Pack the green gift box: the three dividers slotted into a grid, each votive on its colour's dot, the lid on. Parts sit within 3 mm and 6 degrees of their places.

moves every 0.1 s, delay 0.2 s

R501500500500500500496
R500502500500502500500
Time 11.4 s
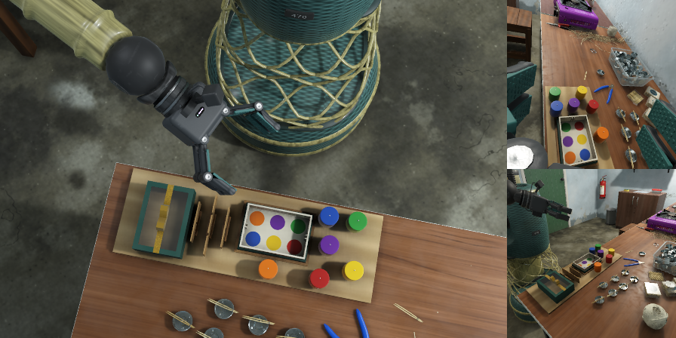C576 R500737315574541447444493417112e367696423

R499505499501504501480
R498509498503507503500
R497514496505510505500e542441514
R496515495506512507487e556432516
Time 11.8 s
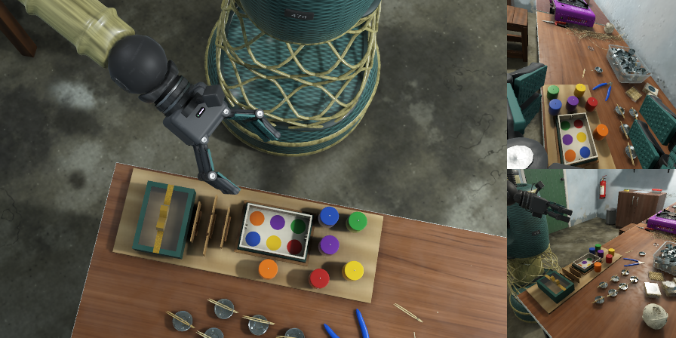C576 R500739314571543444441494420091e370692424

R495515495508513509500e561436512
R495515494510513510485e561445507
R495515493511513510500e556456501
R496516494511513509486
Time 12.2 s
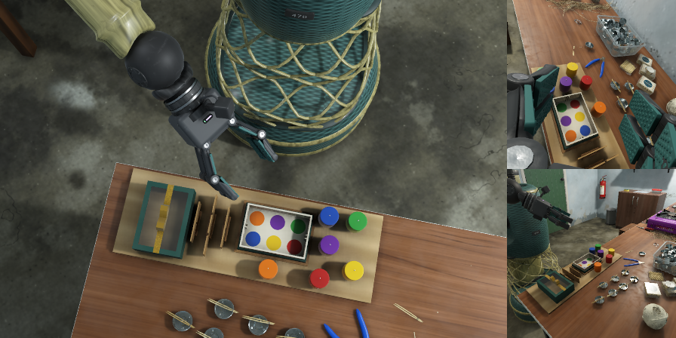C576 R498745312556555438428495431075e390666430

R495516494511512509500
R495516493512512508483
R493517493512513506500
R492520493510515505489
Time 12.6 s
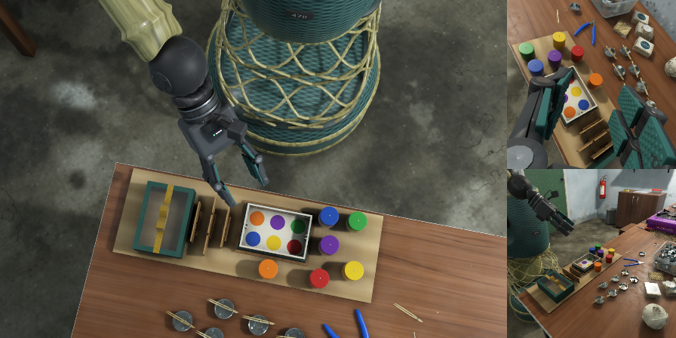C576 R495752309536572440417496445050e412651428

R491522494507516503500
R492520495503515502500
R493514496500511501500
R494509498498508500500e540488500
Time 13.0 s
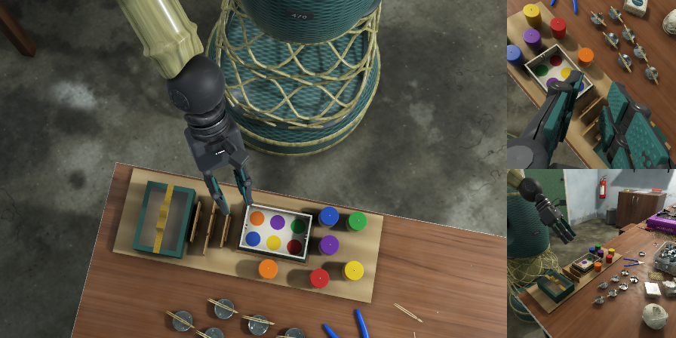C576 R492761306519581445407497464030e429644422

R495507499497506499500e526493500
R495507499497506499500e521496498
R496507499497506499500e520497497
R497509501497506499500e501501494
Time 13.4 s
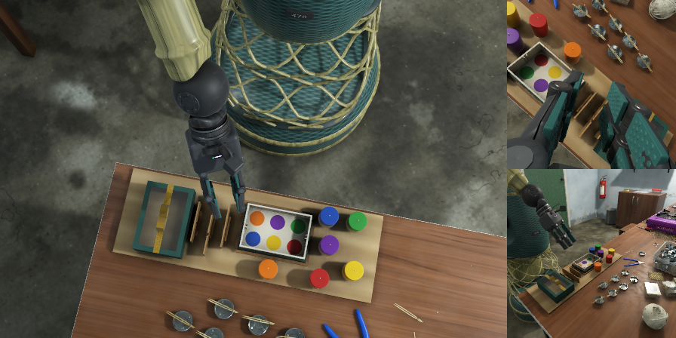C576 R489765305513580441403497475030e448638421

R497508501496506499500e475508489
R495507498495506499500e459514487
R496507498495505499500e456517485
R497507499495505499500
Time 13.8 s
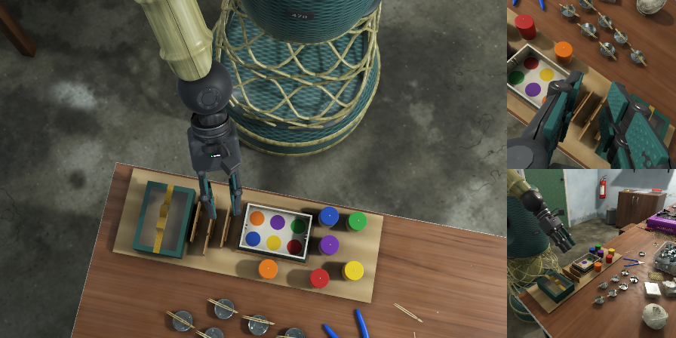C576 R487769305508576435401498485030e447639418

R495510499493508499500
R492515499490512499500
R491519498489514499500
R492521498490515500500
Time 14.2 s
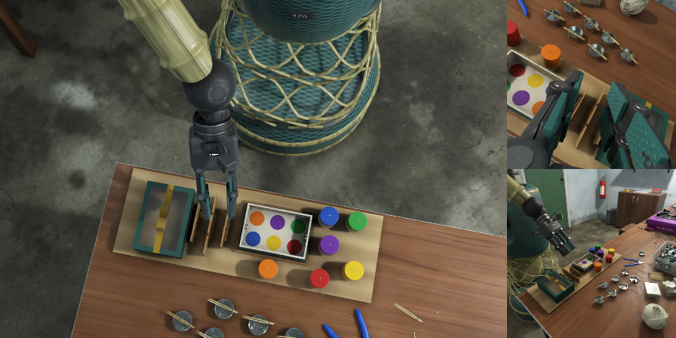C576 R485774305502569428400498496030e428647410

R493520498494513500500
R494519498497510500500
R496514499499506500500
R499509500500503500500
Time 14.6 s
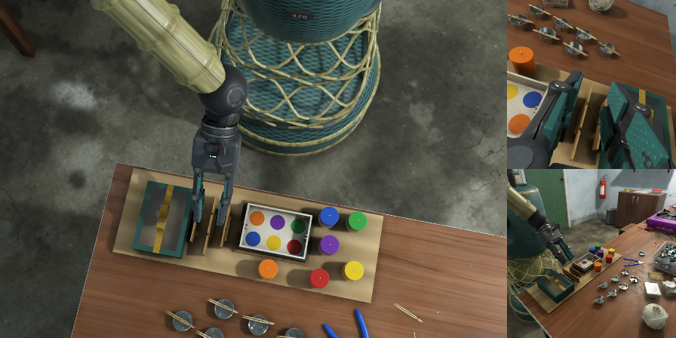C576 R482782304488561422401500515030e422657394

R500504500
hold
hold
R500505494500499500486
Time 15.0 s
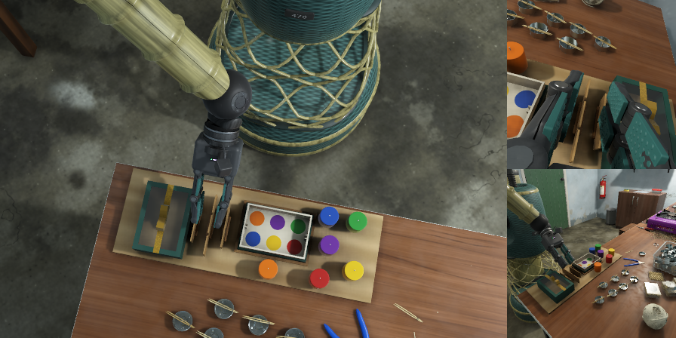C576 R481786303483560422402500521030e423660388

R499511489
R498520489
R499524492e499516476
R500519496500499500500e500513482
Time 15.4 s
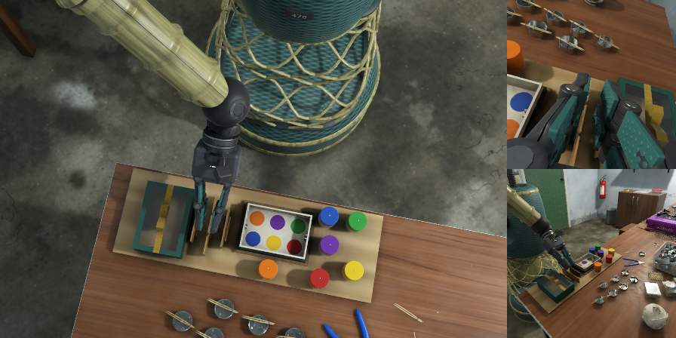C576 R480790300484560422402500520016e423662385

R500512499
R500506501
hold
hold
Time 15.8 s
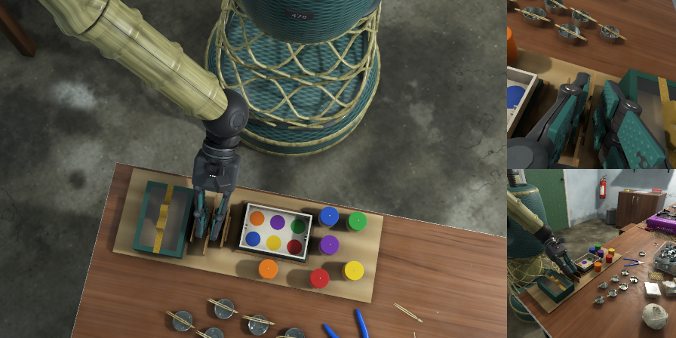C576 R480797299485560422402500519016e422668377

R501499501500500500484
hold
R500500500
hold
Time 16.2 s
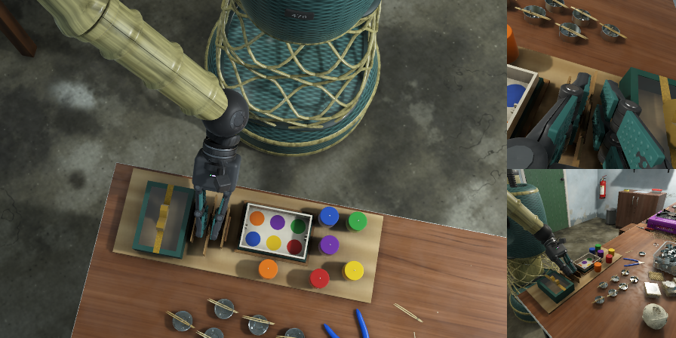C576 R480797299485560422402500519008e422668377

hold
hold
R500493500
R500485500
R501475500
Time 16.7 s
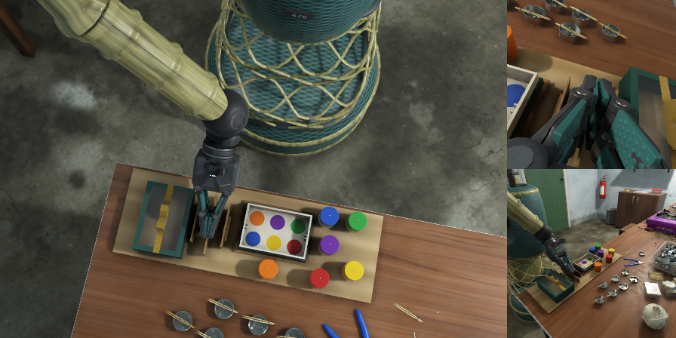C576 R480797299485560422402500519001e422668377

R502471500500498500500e502480528
R505476499501494500500
R508485499501489500500
R510494499501485500500
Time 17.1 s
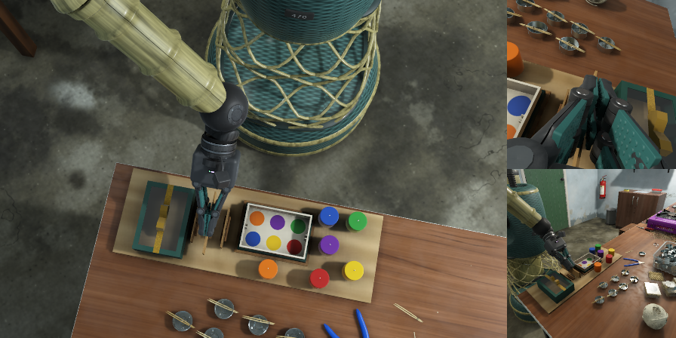C576 R480789299485560421402500519001e422662386

R511498499501482499500
R512499499501481499500
R512500499500480500500
R513500499500480500500
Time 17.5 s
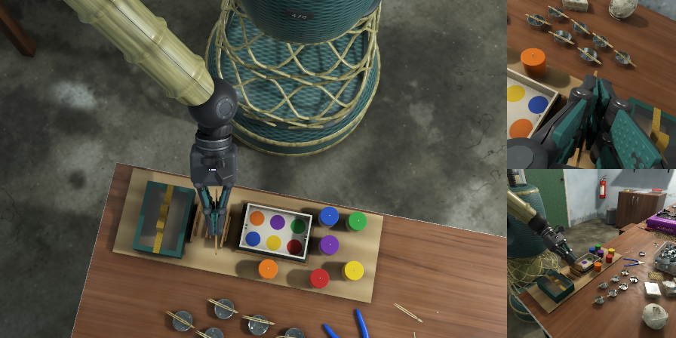C576 R484784298502562421400500497001e415662392

R513500499501481500500
R513500499501481500500
R513500499501481500500
R512501499501481500500
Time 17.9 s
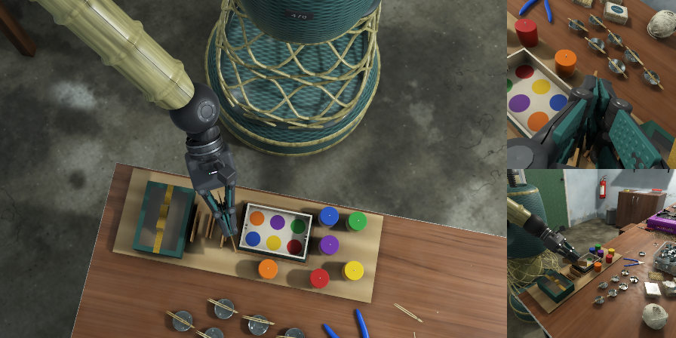C576 R489784298522562425404500472001e406667395

R512500499501481500500
R513500499501480500500
R513500499501480500500
R513500499501481500500
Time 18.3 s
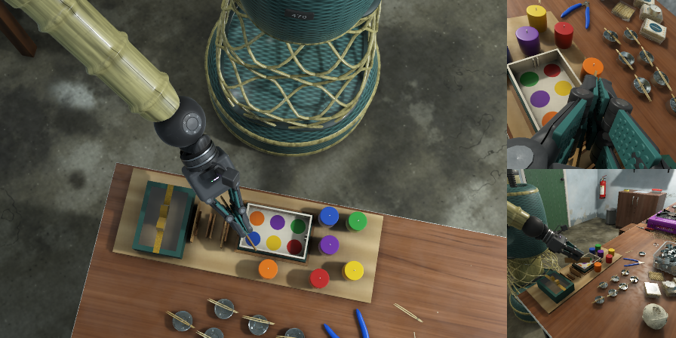C576 R495784298544564437418500442001e401670395

R513500499501481500500
R513500499500481500500
R513500499500481500500
R513501499500481500500e498512485
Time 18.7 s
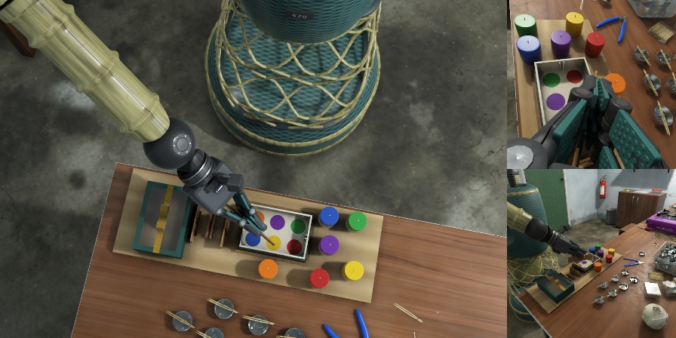C576 R500784297559565451436500423001e399674392

R513502499500482501500e500513483
R512504499500483501500
R510504500501485500500
R507502500501490500500
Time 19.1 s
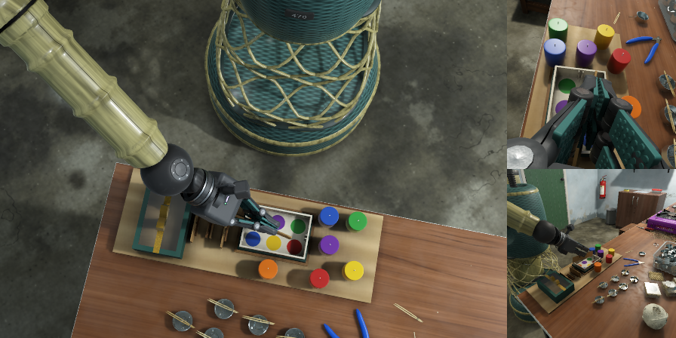C576 R507784297571565473464500407001e399679386

R503502500500495500500
R502501500
R501500500500499500500
hold
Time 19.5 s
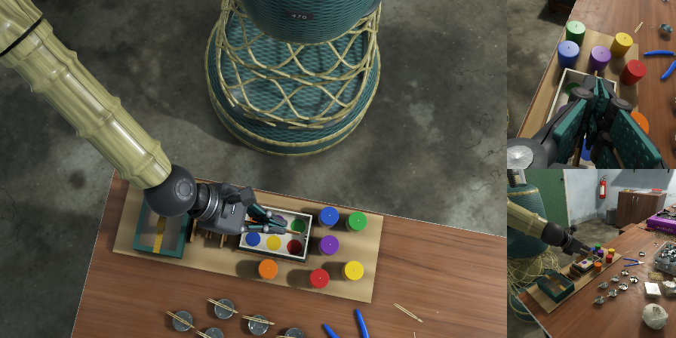C576 R510786297574566485480500402001e400682380

hold
R503501499
R506503499499501500500
R508506499
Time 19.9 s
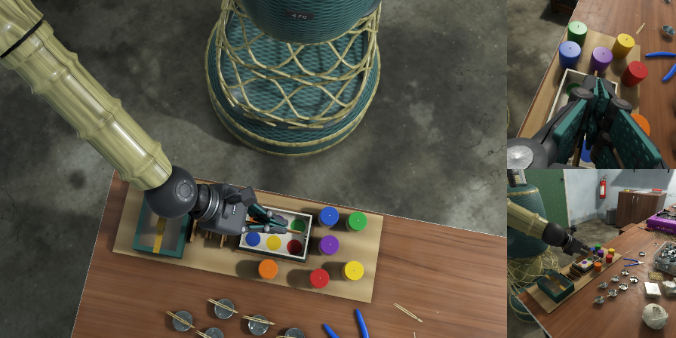C576 R510786297574566486481500402001e400682380

R508507499
R505506499
R502505500500500499500
R501503500499500497500
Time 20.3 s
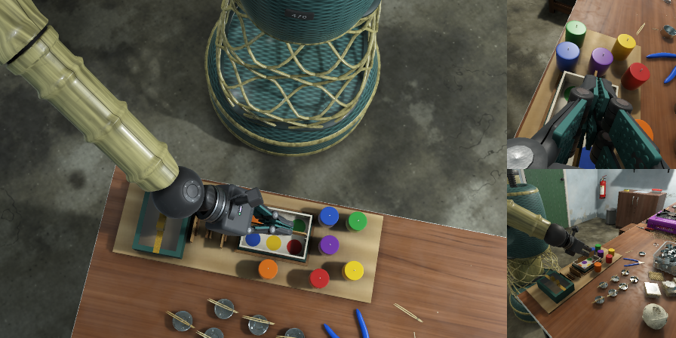C576 R513788296574566485480500402001e402683377

R501502500499500496500
R500502500499500496500
R499502501499500497500
R499502500500500498500
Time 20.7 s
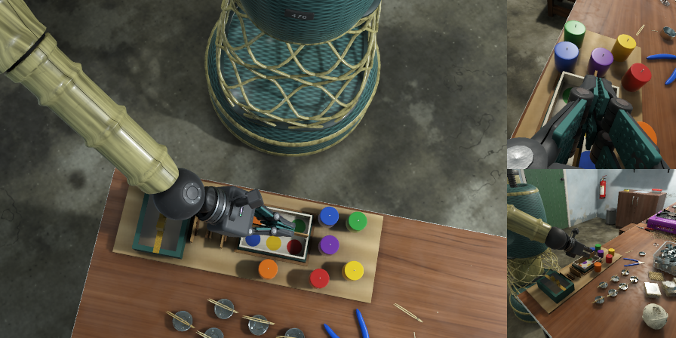C576 R513790296576563484480499402001e398688376

R499503499
R500507499
R501510501
R501512501
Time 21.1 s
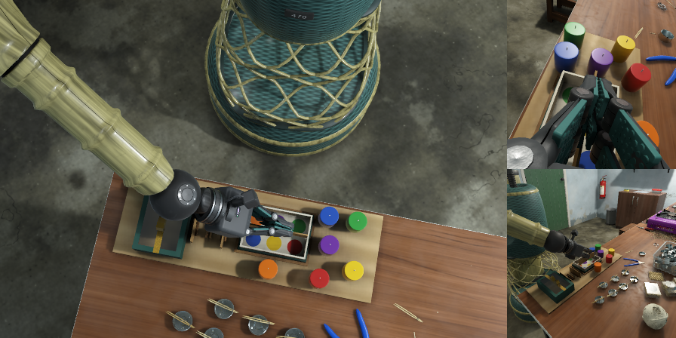C576 R513791296578561484480500402001e395692376

R500511501
R500507500
hold
hold
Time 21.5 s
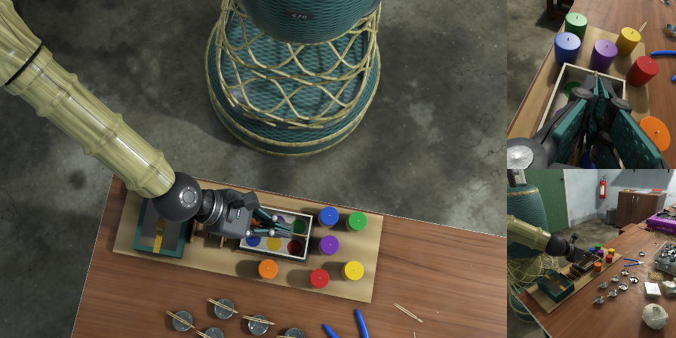C576 R513796296578561484480500402001e394695373

hold
R500500501500500500510
R500500501500500500507
R501500500
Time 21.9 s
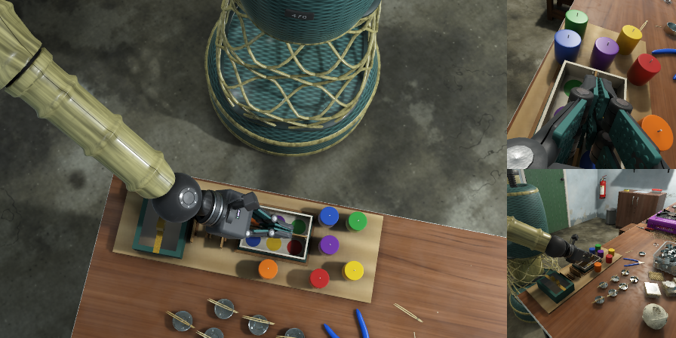C576 R513796296578561484480500402001e394695373

hold
R500499500
R500494500
R500487500
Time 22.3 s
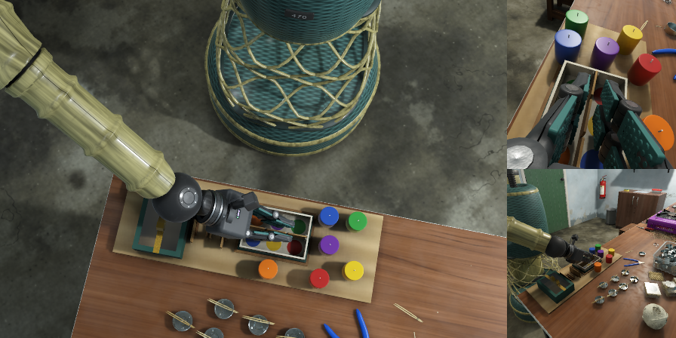C576 R513797296578560484480500402016e394695373

R501480500
R500476500500501500500
R497480501500505500500
R495487502500510500507
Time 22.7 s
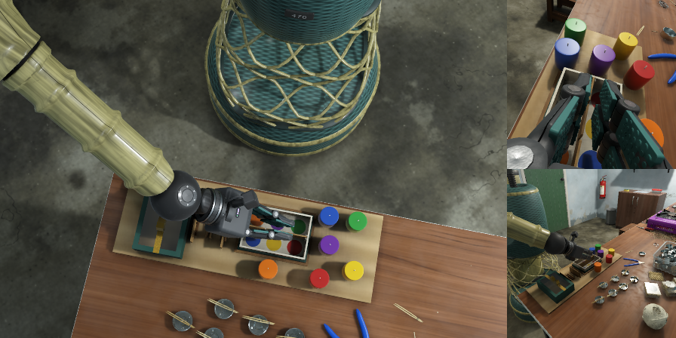C576 R513791296578560484480500402013e395692376

R492494502500514500500
R491498503500517500510
R490500504500519500500
R490500504500519501504
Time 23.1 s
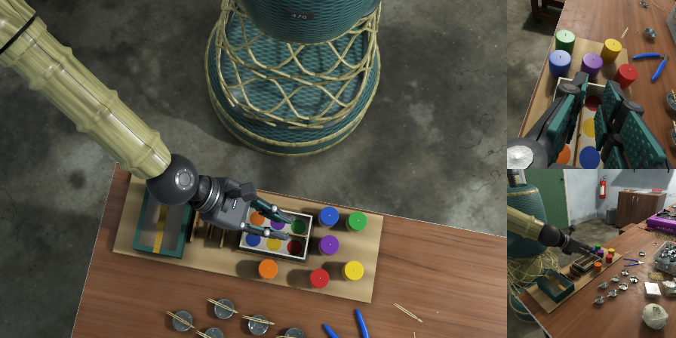C576 R511785297576560475469500405020e395685382

R490499503500519501500
R490500503500520500500
R489500503500519500500
R489500503500519501500e508488505
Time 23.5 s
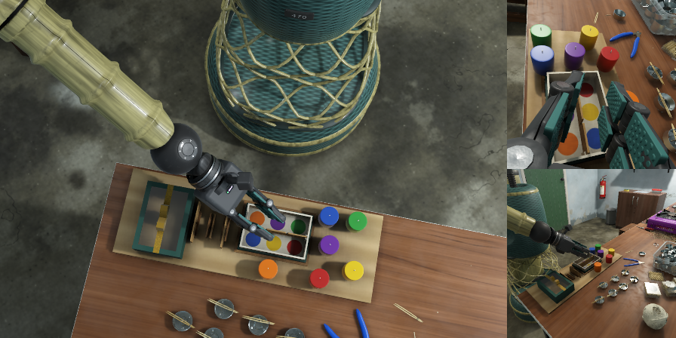C576 R506785298564561453441500419028e394681389

R491500504500519501500e511487503
R491500504500519500500e511489501
R490500503500519500500
R490500503500519501500
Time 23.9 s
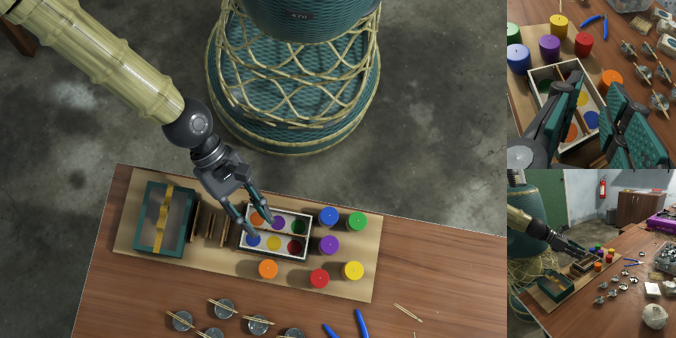C576 R502785300547560436420500440028e396677392

R491500504500519501500
R490500503500519500500
R490500503500520500500
R490500503500520501500
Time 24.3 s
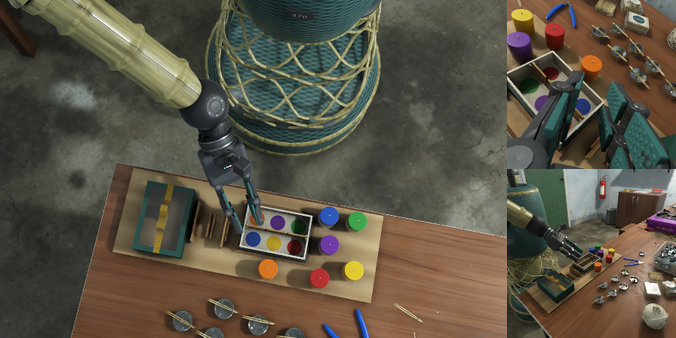C576 R497785301527560425406500466028e402672391

R491501503500519501500e529486490
R491503503500519501500e529488488
R491503503500518500500e527491488
R492503503500516500500
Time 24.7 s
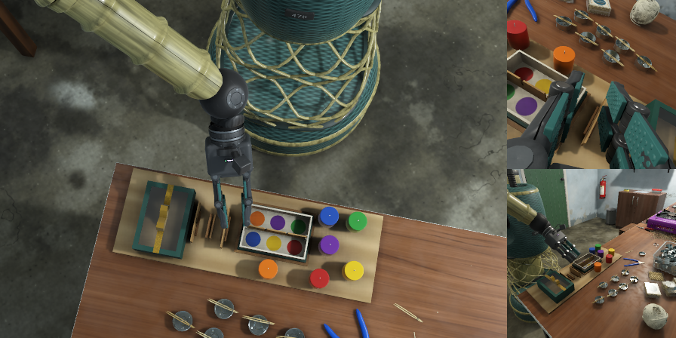C576 R492785303504560420400500495028e412667387

R495503502500510501500
R498502501500505501500
R499501500500503500500
hold
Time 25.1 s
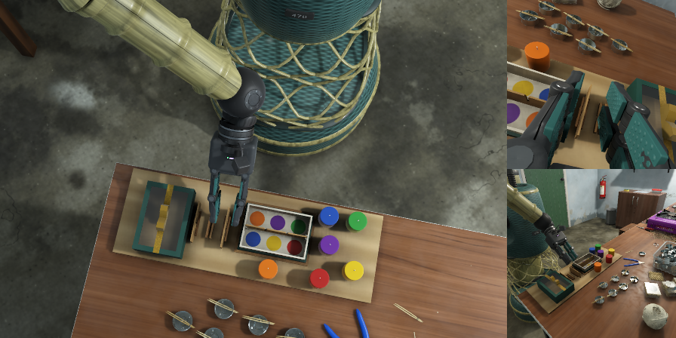C576 R489786304487560421401500516028e421664383

hold
hold
R501504497500500500488
R501510495
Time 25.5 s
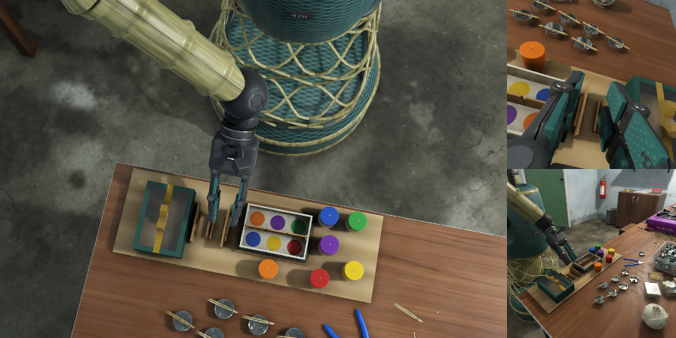C576 R488787304484560422402500520028e422664382

R500518495
R500522496499499499500
R500519498
R499512499500500500500
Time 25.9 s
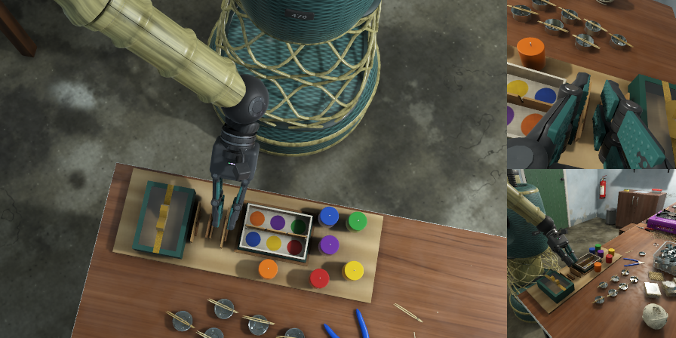C576 R488790303484560422402500520016e423667377

R501505500
hold
R500500500
R500500500500500500484
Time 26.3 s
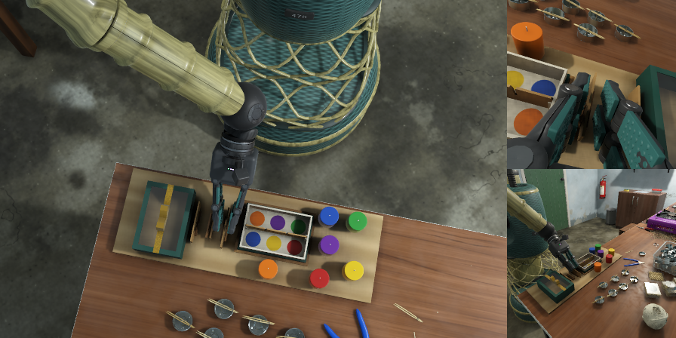C576 R488797302485560421402500519016e422672372

hold
hold
hold
hold
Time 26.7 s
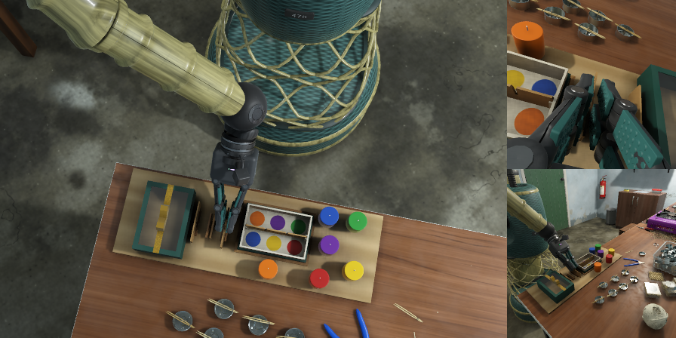C576 R488797302485560421402500519008e422672372

hold
R500493500
R500486500
R502479501e502484519
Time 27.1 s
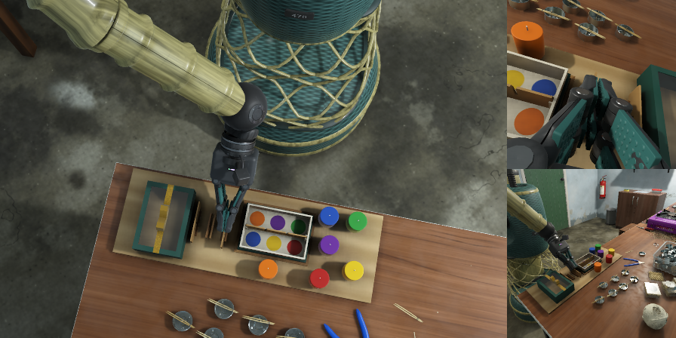C576 R488797302485560421402500519001e422672372

R506475500
R517478499
R529485498
R540494496500501500500
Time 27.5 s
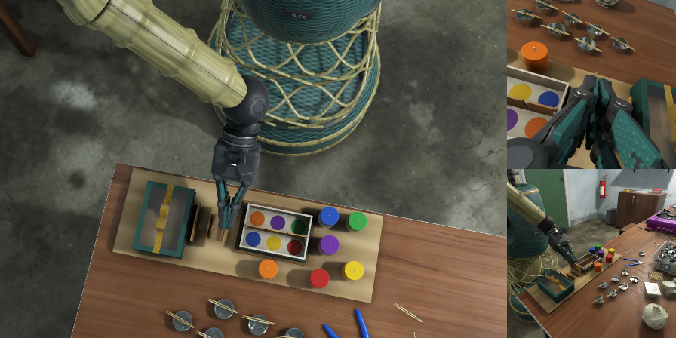C576 R490788302485560421402500519001e423666379

R548499496e546495479
R547502497e546497480
R540503498
R526502498
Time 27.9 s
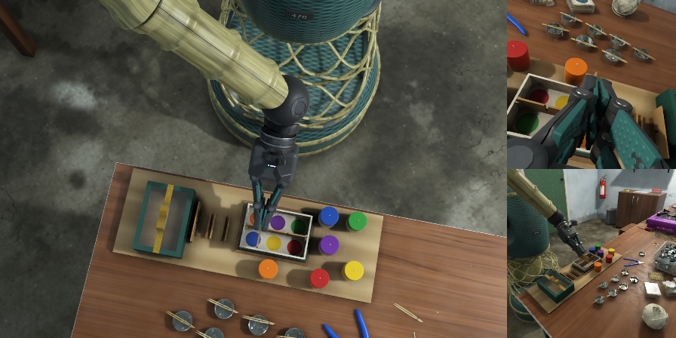C576 R509785300484560422402500520001e439662374

R514501499
hold
R501500500
hold
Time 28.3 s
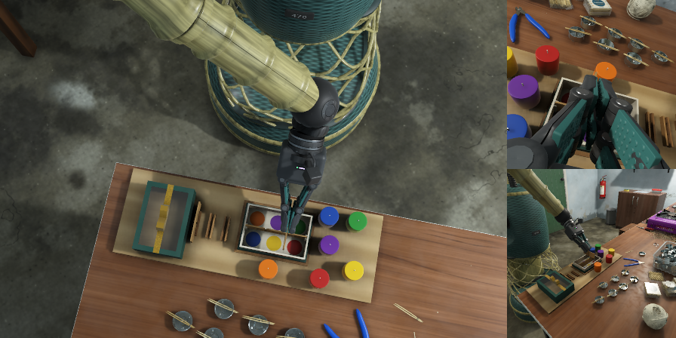C576 R519786300484560422402500520001e450663369

hold
R500502499
R499505497
R499510497
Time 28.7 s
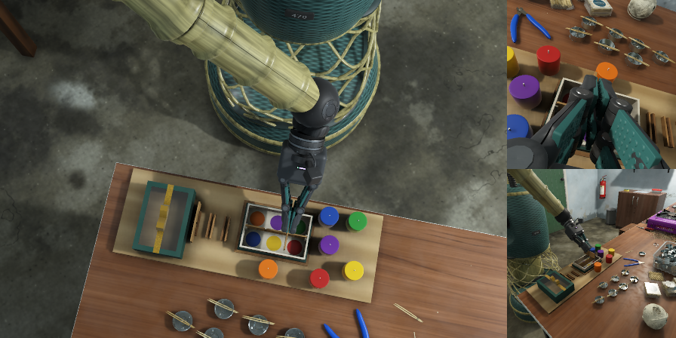C576 R519786299484560422402500520001e450663369

R500514499
R501516500
R500516500
R500514500
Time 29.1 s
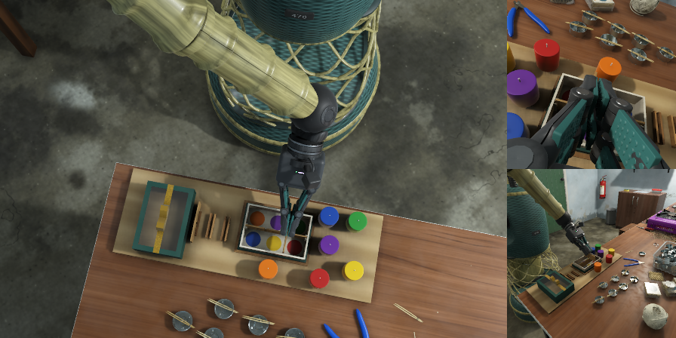C576 R519791299484560422402500520001e451665365

R500509500
R501504500
hold
R500500500
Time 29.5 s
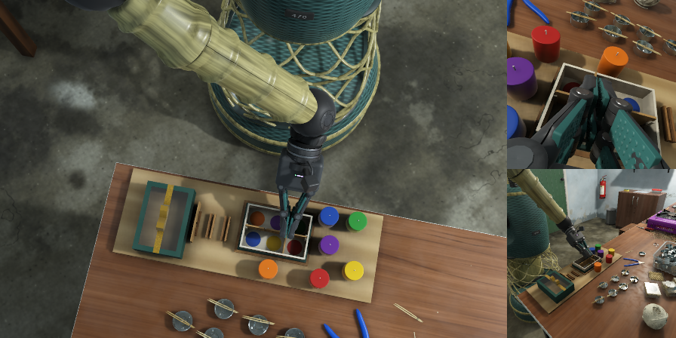C576 R519796298484560422402500520001e453669360

hold
R500500500500500500510
R500500500500500500507
hold
hold
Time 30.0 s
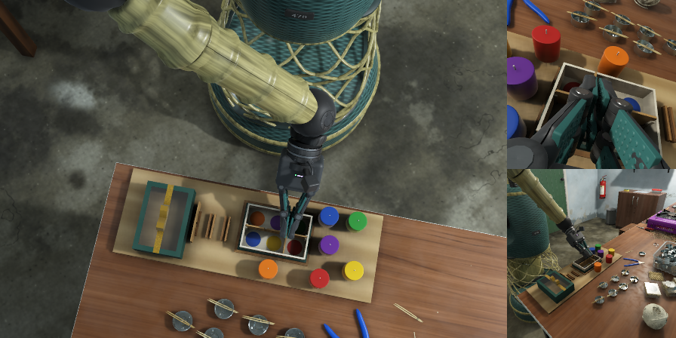C576 R519797298484560421402501520002e453669360

R500499500
R500494500
R500488501e499491511
R500481501e497486516
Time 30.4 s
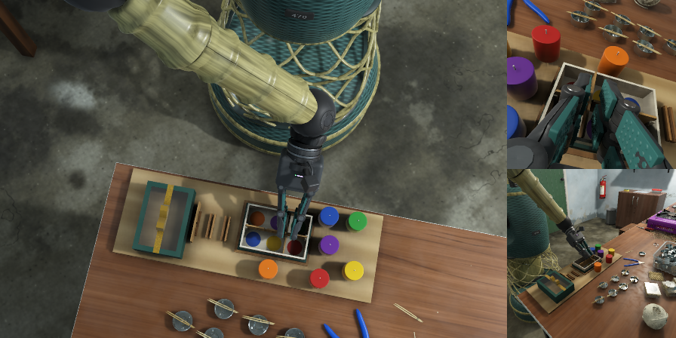C576 R519797298484560422402501520013e453669360

R497476501500500500503
R487479502
R476487504500500500506
R464494507
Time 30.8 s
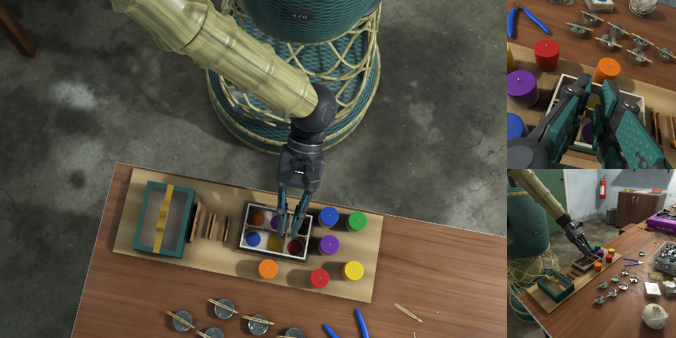C576 R518789299484560421402501520015e450664367

R454499508500500500504
R450501509e454502524
R450502509500500500505e455503526
R455502509
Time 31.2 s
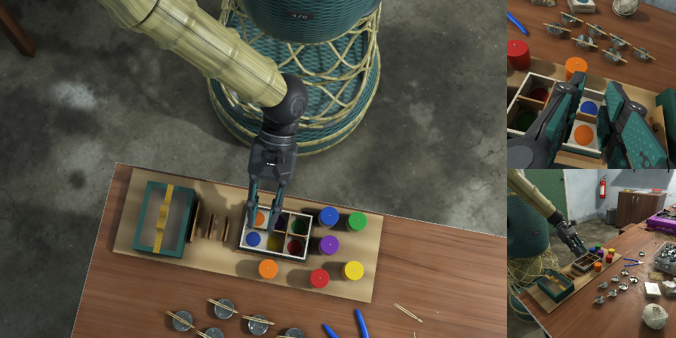C576 R503785301485560421402501520025e435663375

R460503508
R473503505501500500500
R486501502
hold
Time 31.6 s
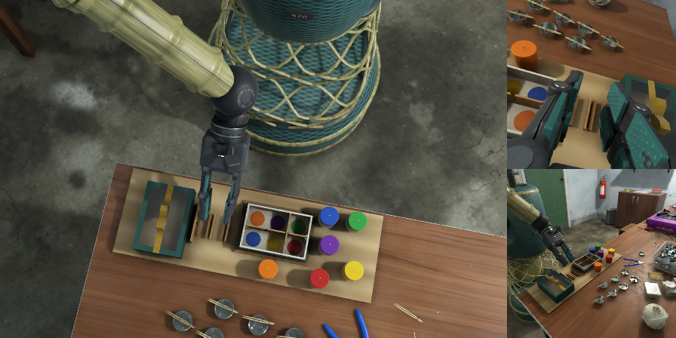C576 R484786305485560421402501519030e415666386

hold
R500501500
hold
hold
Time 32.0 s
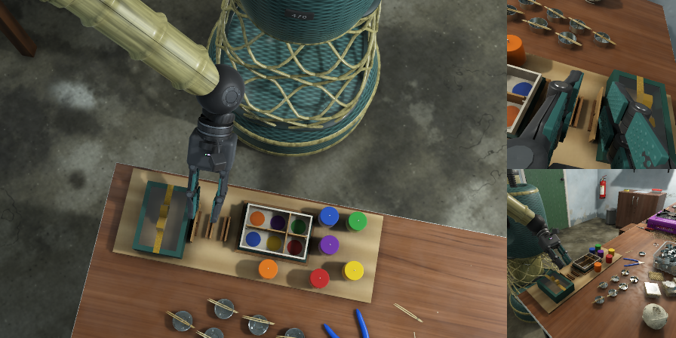C576 R479787306485560422402501519030e412666389

R500504498
R499509496
R498512496500501501500
R497512497
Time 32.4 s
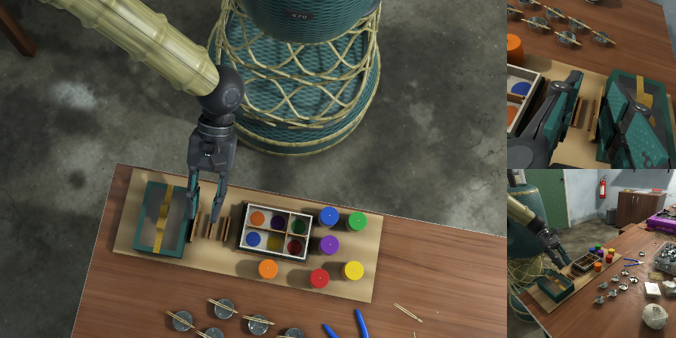C576 R478788306485560422402501519030e411667388

R495508500
R490503502
R490500502
R493499502
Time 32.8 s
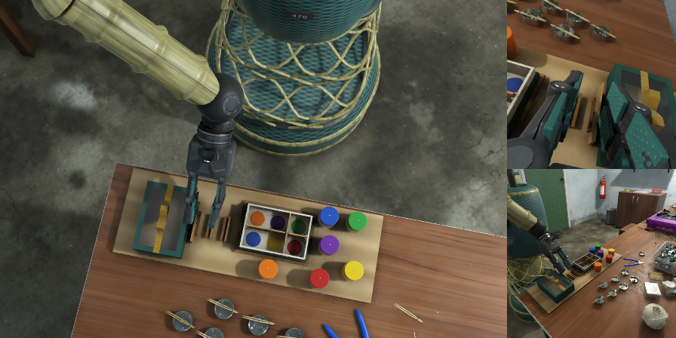C576 R477792304484560422402500520030e411670384

R496500501
hold
hold
hold
